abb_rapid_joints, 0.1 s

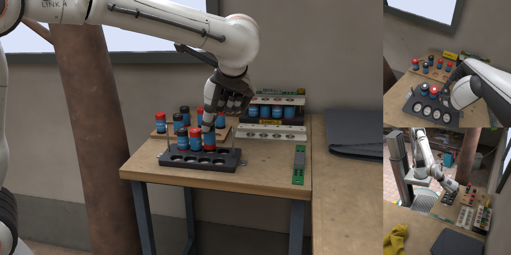R joints 59 10 100 25 71 -76, 472 -363 99, 9 33 -94, 96 -27 0, 13, tips 22 42 176, 22 88 178, 9 64 89, -14 60 80, -31 60 72. Torso joints 363. Base. Camera -345 -410 438, 91 11 -39, 9 -99 -7
MoveAbsJ [59.4,10.3,100.2,25.2,71.1,-76.2], vmax, fine, tool0;
g_MoveTo 13.2;
Set_thumb [21.7,41.6,176.0];
Set_index [22.2,88.4,178.0];
Set_middle [9.2,64.0,89.3];
Set_ring [-14.5,60.2,80.0];
Set_little [-31.3,59.5,72.4];
Set_torso [363.4];
Set_base [0.0,0.0,0.0];

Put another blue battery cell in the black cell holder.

MoveAbsJ [59.0,10.4,100.2,25.0,70.6,-75.7], vmax, fine, tool0;
g_MoveTo 0.0;
Set_thumb [23.4,59.8,170.8];
Set_index [24.9,71.0,172.3];
Set_middle [9.2,64.0,89.2];
Set_ring [-14.7,59.8,80.5];
Set_little [-30.8,59.5,72.2];
